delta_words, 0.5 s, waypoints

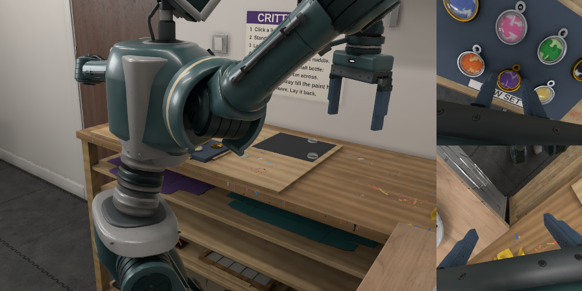R 269 198 743, 0 100 0, -42 0 91, 110. L -118 454 1310, 0 100 0, 91 0 -41, 39. Base. Camera 500, 1 34 94, 100 -2 0

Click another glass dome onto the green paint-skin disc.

L right 35 up 23 away 3 cw 1 open 8 B500500500
